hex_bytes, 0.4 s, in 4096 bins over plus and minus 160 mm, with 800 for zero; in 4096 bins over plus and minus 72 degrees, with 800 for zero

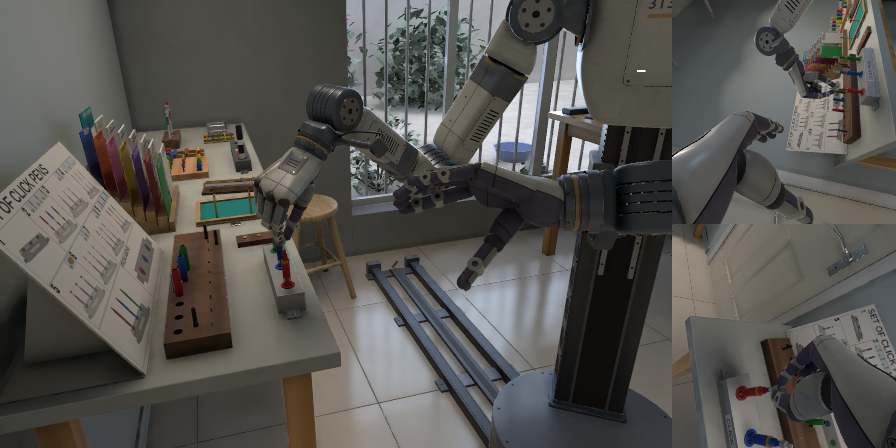R -98 327 729, -24 96 10, -54 -4 -84, 0, tips 15 36 124, 16 56 125, 6 44 68, -10 41 61, -22 40 55. L 105 245 519, -83 52 -19, 47 49 -74, 96, tips 15 12 123, 21 -106 124, 4 -106 125, -13 -107 122, -28 -104 102. Base. Camera 453, -1 39 92, 100 4 0

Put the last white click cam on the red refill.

80E7FB80F800800800FEE800800800800800800800800800800800800800800800800800800800800800000800800800800800800800800800800800800800800800800800800
